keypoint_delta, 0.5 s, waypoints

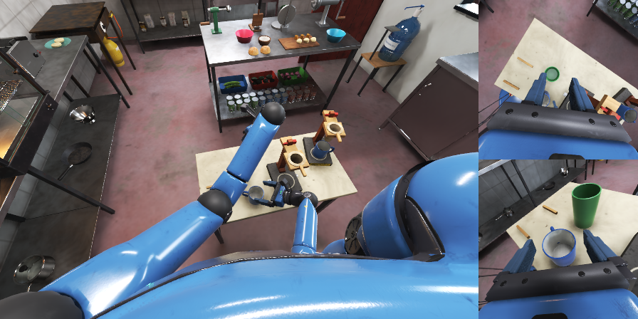R 110 831 352, -80 47 38, 45 5 89, 94. L 45 588 488, -25 90 35, 81 0 58, 46. Base. Camera 943, 0 84 54, 100 0 0

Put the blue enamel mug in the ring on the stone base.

R524523508511514462473502477 L500500500 B500500500
